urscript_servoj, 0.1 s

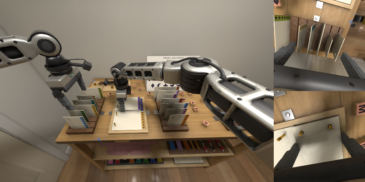R joints 90 -4 -104 59 -83 78 -26, 493 60 29, 0 -1 -100, 100 -1 0, 99. L joints 103 56 -94 109 99 -94 -38, 416 243 158, 0 0 -100, -100 1 0, 110. Torso joints 409. Base. Head -2 40. Camera 125 -3 431, 76 -3 -65, -3 -100 0
servoj([1.5673, -0.0744, -1.8175, 1.0340, -1.4514, 1.3609, -0.4617]) # right
rq_move(25) # right
servoj([1.8016, 0.9854, -1.6435, 1.9029, 1.7309, -1.6433, -0.6628]) # left
rq_move(0) # left
set_torso([0.409])
set_base([0.000, 0.000, 0.0000])
set_head([-0.0345, 0.7056])

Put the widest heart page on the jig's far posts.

servoj([1.5563, -0.0769, -1.8232, 1.0285, -1.4574, 1.3514, -0.4629]) # right
rq_move(0) # right
set_base([0.000, 0.000, 0.0002])
